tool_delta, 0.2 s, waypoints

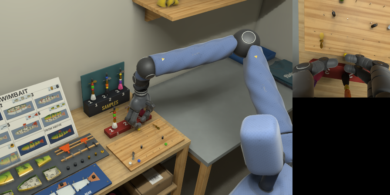R 18 1010 1171, 1 100 0, -70 1 -71, 16, tips 0 -20 158, 15 18 160, -15 19 160. Base. Camera 1937, 3 59 81, 100 -5 0

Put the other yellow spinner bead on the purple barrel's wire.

R501511509499500512501t500500500i500499500m500500500 B500500500
